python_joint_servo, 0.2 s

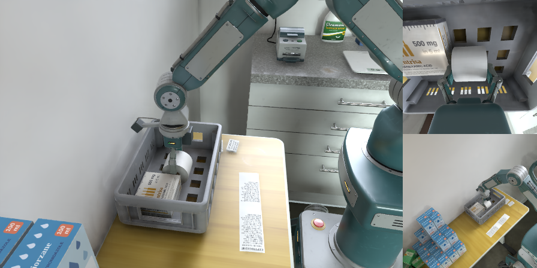R joints -11 42 95 0 42 9, 554 107 63, 1 0 -100, 5 -100 0, 54. Camera 359 673 580, 18 -79 -59, -98 -21 -2
arm.servo_j([-0.197, 0.734, 1.667, -0.002, 0.725, 0.150])
arm.gripper.move(0.054)

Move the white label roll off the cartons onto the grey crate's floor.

arm.servo_j([-0.197, 0.736, 1.665, -0.003, 0.725, 0.150])
arm.gripper.move(0.069)
